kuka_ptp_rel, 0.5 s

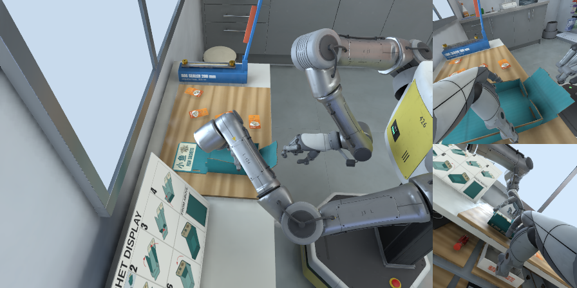R joints 117 6 -115 135 -132 103 -16, 436 -24 42, 47 -2 -88, 88 -3 47, 27, tips 15 21 122, 16 81 124, 6 47 81, -11 44 72. L joints 66 22 -40 78 96 -92 -19, 616 -26 62, -39 7 -92, -1 100 7, 80, tips 8 13 132, 20 -119 132, 7 -47 81, -11 -43 71. Torso joints 585. Base. Camera 623 670 932, 7 -64 -76, -100 -8 -3

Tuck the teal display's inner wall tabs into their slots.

R: PTP_REL {A1 -0.02, A2 -0.07, A3 0.04, A4 0.09, A5 0.04, A6 0.16, A7 0.12}
L: PTP_REL {A1 -0.25, A2 -0.47, A3 1.30, A4 -0.27, A5 0.96, A6 0.79, A7 -1.60}
L: GRIP(68.6)
L: SET_thumb({thumb_x 1.0, thumb_y -5.8, thumb_z 1.4})
L: SET_index({index_x -3.3, index_y 8.3, index_z 1.7})
